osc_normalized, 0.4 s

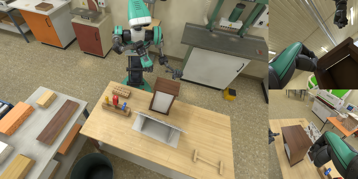R 639 80 451, 1 32 -95, 94 31 11, 0, tips 21 44 81, 17 48 125, 6 44 74, -10 40 66, -22 39 60. L 629 298 340, 94 -33 0, 3 7 -100, 0, tips 32 -56 85, 17 -53 126, 6 -45 84, -10 -42 80, -26 -41 78. Base. Camera 1395 -100 1209, -60 4 -80, 3 100 3

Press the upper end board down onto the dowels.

[0.000, 0.000, 0.000, 0.000, 0.000, 0.000, 1.00, 0.000, 0.000, 0.000, 0.000, 0.000, 0.000, 0.000, 0.000, 0.000, 0.000, 0.000, 0.000, 0.000, 0.000, 0.000, -0.028, -0.014, -0.003, 0.000, 0.000, 0.000, 1.00, -0.001, 0.015, 0.001, -0.002, 0.007, -0.007, -0.001, -0.002, -0.024, -0.001, -0.003, -0.022, 0.008, 0.003, -0.003, 0.000, 0.000, 0.000]
